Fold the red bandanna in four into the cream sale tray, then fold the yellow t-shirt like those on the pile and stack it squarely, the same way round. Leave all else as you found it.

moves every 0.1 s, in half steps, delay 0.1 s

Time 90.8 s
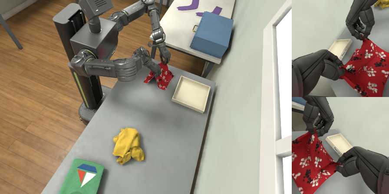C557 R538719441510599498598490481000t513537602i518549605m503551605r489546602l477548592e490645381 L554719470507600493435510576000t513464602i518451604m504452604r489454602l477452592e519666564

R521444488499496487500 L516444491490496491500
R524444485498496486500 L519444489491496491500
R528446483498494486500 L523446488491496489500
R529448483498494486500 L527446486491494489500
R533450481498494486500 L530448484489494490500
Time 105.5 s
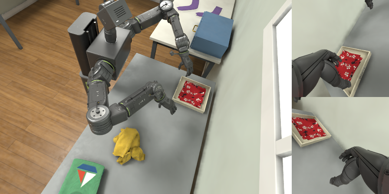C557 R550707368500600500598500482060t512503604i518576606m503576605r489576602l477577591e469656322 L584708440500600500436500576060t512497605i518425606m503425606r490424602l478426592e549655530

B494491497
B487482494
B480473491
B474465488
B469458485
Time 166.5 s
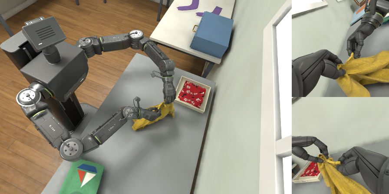C557 R538709366553547571580500440000t513539602i518549605m503547604r490543602l476545592e439690300 L549703377505598480478521595006t513466604i517445605m504450605r490452602l477451592e501672469

Li500502499
R495498498 L498496501
R492500497 L501496502
R490500493 L502496504
R490502493 L502496505
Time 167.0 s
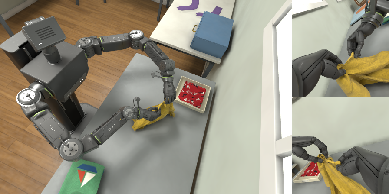C557 R537709366553547571580500440000t513539602i518549605m503547604r490543602l476544592e438690300 L549703377505598480478521595006t514466604i517446605m504450605r490453602l477451592e501672469

R490502491 L502496505
R490502491 L503496507
R490502491 L502496505
R490502493 L502496505
R490502493t501511495 L502496505
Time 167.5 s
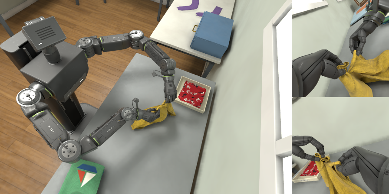C557 R536709365553547571580500440000t513539602i518549605m503547604r490543602l476544592e437691298 L550702378505598480478521595004t514465604i517447605m504450605r490453602l477451592e501673469

R490500493 L502496505
R490500491 L502496505
R490500491 L502496505
R490502493 L502496505
R490502493 L502496505
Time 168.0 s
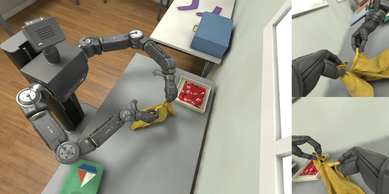C557 R534710363553547570580500440000t513539602i518549605m503547604r490543602l476544592e435691297 L551702380505598480478521595004t514465604i517447605m504450605r490453602l477451592e501673469

R490502493 L502496505
R490500493 L501496506
R491500495 L500498504
L499498503
hold
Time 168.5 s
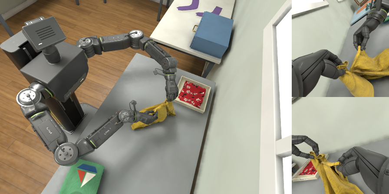C557 R533710362553547571580500440000t513539602i518549605m503547604r490543602l476544592e434692296 L552701381505598480478521595004t514465604i517447605m504450605r490453602l477451592e501673470

hold
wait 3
R489486481497498499500t501510495 L496488502497498503500t500496499i500501500m500501500
R481474462495496498500 L498478505497494508500t500492497i500504499m500503499
R474462446490494498500t501509496i499490497e467456464 L499470507494492511500t501488496i500506499m500504499
R471458443490494498500e462450462 L497468508494492511500t501489495
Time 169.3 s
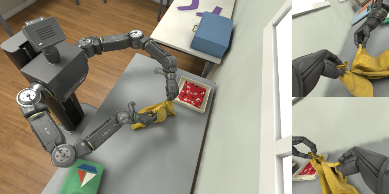C557 R531708358552548570581499441000t513538602i518548605m503547604r490543602l476544592e432690294 L553700381502598479476521595002t514464603i518447605m504451605r490453602l477451592e501673470

R471456443490494498500 L497468508494492511500
R471456443491494500500 L495466509494492511500t501489495i500506498m500504498r500501500l500501500
R471456445491494500500 L494466507494492511500
R471456445488494499500 L492464508494492511500
R472454447488494499500 L492464508494492511500
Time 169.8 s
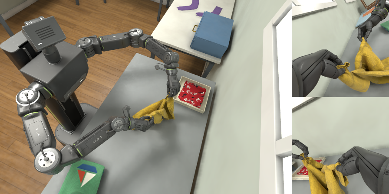C557 R525700347550553569583494445000t513538602i518548606m503547604r490543602l476544592e423681286 L552693383495597474469523592001t514463603i518448605m504451605r490454602l477452592e500671471

R472452447488494499500 L492462508494492511500
R473452449488492499500e460448483 L492460506493492510500
R473452449490492498500e459448485 L492460506493492510500
R472452451488494497500 L490460507491492509500e496484506
R470450452488494497500t501509496 L488460507491492509500
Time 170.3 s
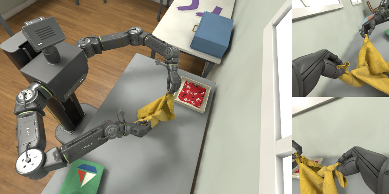C557 R521691337547557567585489449000t513538602i518548606m503547604r490543602l476544592e414671282 L551686384490595470462524589001t514463603i518448605m504451605r490454602l477452592e500669472

R471448454488494497500 L485458506491492509500
R469448455488494497500 L484456507492494506500
R470448456487494495500 L484456507492494506500
R470448456487494495500 L484456509490492507500
R468446457485492496500 L483454510491492509500
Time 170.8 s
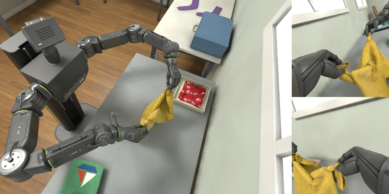C557 R514680326546562563587482454000t513538602i518548606m503547604r490543602l476544592e405664280 L548677385487592463456528585001t514463603i518447605m504451605r490454602l477452592e498666475

R467446460486492498500 L481454511491492509500
R465444461488492497500 L481454511491494509500
R465444461488494497500 L479452512490494507500
R465444461487494495500 L478452510492494506500
R466444463487494495500e472490497 L476450510492492506500
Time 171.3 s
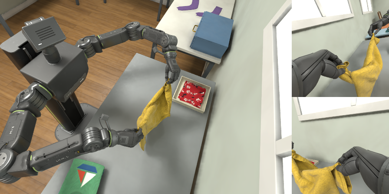C557 R508669317545567559589476461000t513538602i518548606m503547604r490543602l476544592e397662278 L544667387484588456450531581001t513463603i518447605m504451605r490454602l477452592e496664478

R466442463487494495500 L477450512492492508500
R465440465488494497500 L475448513491492509500
R465440465488494497500 L475448513491492509500
R464440468486492498500 L473446514490494507500
R464440468485492496500 L473446514490494507500
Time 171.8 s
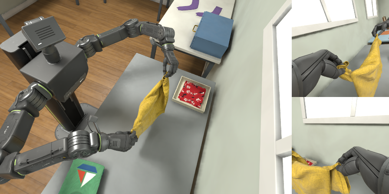C557 R501658309544571555589470467000t513538602i518548606m503547604r490543602l476544592e391660278 L540657389482585450444533576001t513463603i518447605m504451605r490454602l477452592e494661481

R465442470488494497500 L473448514492494506500e488482512
R475458478492496497500 L480462509493494505500
hold
hold
R498496501
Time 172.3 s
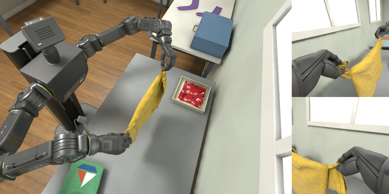C557 R496649304544574551590466472000t513538602i518548606m503547604r490543602l476544592e389659278 L536649391481581445440534572001t513463603i518447605m504450605r490454602l477452592e492659484

hold
hold
hold
hold
L497500503
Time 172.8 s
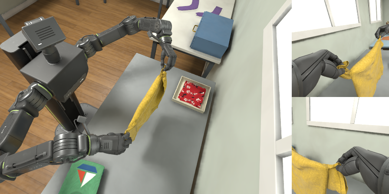C557 R496649304544574551590466473000t513538602i518548606m503547604r490543602l476544592e389659278 L536649391481581445440534572001t513463603i518447605m504450605r490454602l477452592e492659484

hold
hold
hold
hold
hold
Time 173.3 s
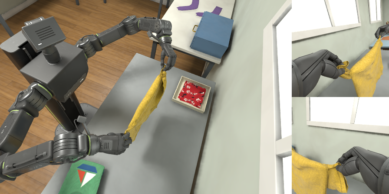C557 R496649304544574551590466472000t513538602i518548606m503547604r490543602l476544592e389659278 L536649391481581445440534572001t513463603i518447605m504450605r490454602l477452592e492659484

hold
hold
hold
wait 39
R476514510496498502500 L476514510503500501500
R455532522493496505500 L455532522503500503500
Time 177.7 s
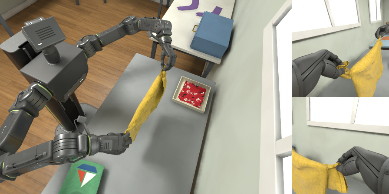C557 R496649304544574551590466472000t513538602i518548606m503547604r490543602l476544592e389659278 L536649391481581445440534572001t513463603i518447605m504450605r490454602l477452592e492659484

R439544529491494509500e454514494 L439546529506500504500
R433550532490492511500e452516495 L433550532507500506500
R435554531490492511500e453516497 L434554529507502506500
R439558529490492511500 L438556527507502506500
R440558528491492510500 L440560527507502506500
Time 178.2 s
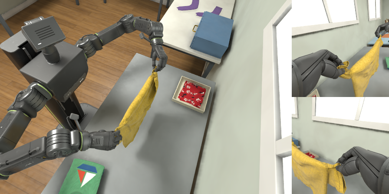C557 R485658310538579548593469478000t513538602i518548606m503547604r490543602l476544592e380662277 L525658396479583448439530573001t513463603i518447605m504450605r490454602l477452592e487663494

R440558528492492512500 L440560527507500506500
R439560529495492513500 L439562529507500506500
R438562527497490512500 L437562530508500508500
R436566528499490513500 L434566529510500509500
R438568527501490513500 L436566528510502509500
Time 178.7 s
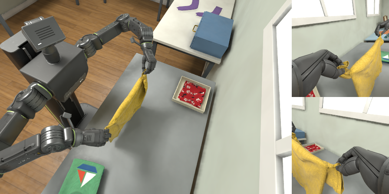C557 R474669315530584546595475483000t513538602i518548606m503547604r490543602l476544592e371667277 L514669401476584451438525574001t513463603i518447605m504450605r490454602l477452592e480669503

R447570523502490514500 L445568524511502510500
R461570520502490514500 L458570519510502509500
R484570509500492511500 L484572507508500508500
R507572497 L507572497
R529570487 L529570487503500503500
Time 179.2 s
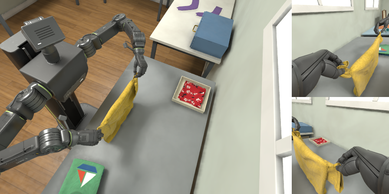C557 R463685320518586549598485490000t513538602i518548606m503547604r490543602l476544592e363673278 L503685406470586458437516576001t513463603i518448605m504450605r490454602l477452592e473673509

R546568480 L546566480502500499500
R555564476496500502500 L555564476503500497500e532498473
R558558472494500501500 L558558472505498496500e538498468
R560554472492502501500 L561554471504498494500e539498465
R562550473491502500500e559492494 L563550470506498493500
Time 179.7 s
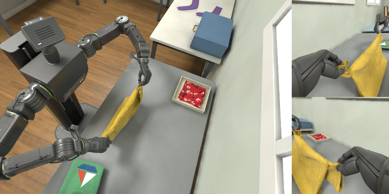C557 R472699316516586548599486492000t513538602i518548606m503547604r490543602l476544592e370674276 L512699402470586459437514576001t513463603i518448605m504450605r490454602l477452592e478674505

R566548471e564490496 L566548471506498493500
R568548470493502499500 L568548470506498493500
R568548470491502500500 L568548470504498494500
R568548470 L565548469504498494500
R566548471493502499500 L563550470503498492500
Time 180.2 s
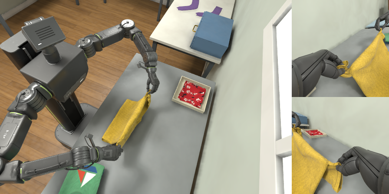C557 R486710309516589543599486492000t513538602i518548606m503547604r490543602l476544592e382672275 L526710396474589462437513576001t513463603i518448605m504450605r490454602l477452592e487675496

R563550470492502497500 L563550470500498491500
R564550472493502494500 L563552470500498491500
R564550472493502494500 L564552472500498491500
R564550472493502494500 L562552473500498491500
R563550470493502494500 L562552473500498491500e528524444
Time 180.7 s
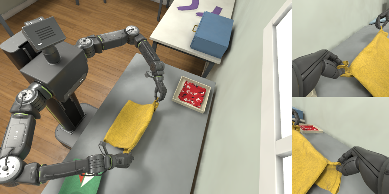C557 R499721303517590539598485492000t513538602i518548606m503547604r490543602l476544592e395675276 L540721389478590463437515576001t513463603i518448605m504450605r490454602l477452592e494679486

R561552471493502494500 L561552471500498491500e526528440
R564552472493502494500 L561552471500498491500e525530437
R564552472493502494500 L561552471499498492500e523538433
R560548473493502494500 L558550472499498492500
R542534481 L541534480
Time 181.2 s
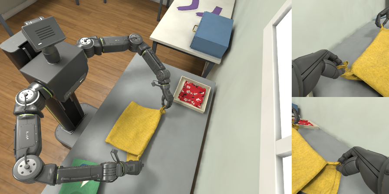C557 R513732297520591535598481492000t513538602i518548606m503547604r490543602l476544592e408681279 L553732383483592464437519576001t513463603i518448605m504450605r490454602l477452592e499685474

R522518490497502497500 L522518490
R505504498
hold
hold
hold
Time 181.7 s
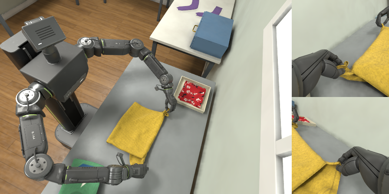C557 R518737294522592533597479492000t513538602i518548606m503547604r490543602l476544592e413685282 L559736381486592463437521575001t513463603i518448605m504450605r490454602l477452592e501689468

hold
hold
R499496503 L497496499
hold
L500498500
hold
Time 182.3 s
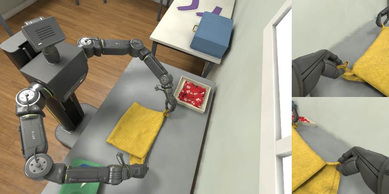C557 R519736294522592533597479492000t513538602i518548606m503547604r490543602l476544592e413685282 L559736380486592463437521575001t513463603i518448605m504450605r490454602l477452592e501689468

hold
hold
R498506501 L496506502
R498514501m500499500 L496514502
R498520501t500499500i499499499m500505501r499507501l499507502 L498518501t500499499i499500500m500498500r499493501l499494501
R498520501t499481503i500514501m500517502r499516501l498517502 L498518501t499518502i500488501m500486501r499485502l498486502
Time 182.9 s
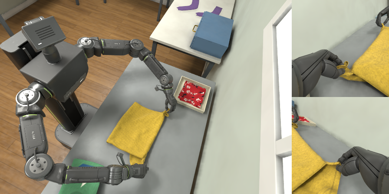C557 R519737294522592533597479492000t513538602i518548606m503547604r490543602l476544592e413686282 L559737380486592463437521575001t513463603i518448605m504450605r490454602l477452592e501689468

Rt499469502i500523500m500521501r500525500l501524501 L498512501t499530502i500481501m500479501r500476500l498478501
R498502501t500470501i500520500r500524499l501520499 L498504501t500530501i500481500m500483500r500482500l500483500
R496484502i500514499m500513500l501512498 L497486503i500489499m500488499l501489498
R493468499t500492499r500508499l501507498 L496468506t500508499r500494499l502493498
R490454498m500504500l501505499 L498454510i500499500
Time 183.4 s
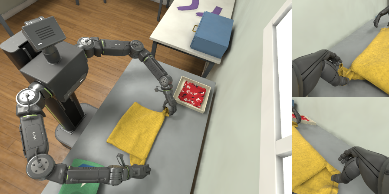C557 R519739294522592533597479492049t513508604i518570606m503569606r489571602l476569593e414687282 L559740380486592463437521575051t513492605i518428605m503430606r489431603l476429593e500691467

R489450496 L496448511
R489448496l500504499e493470494 L496446511
R491450495 L496450511r500499500e499472512
R493464499 L497464508
hold
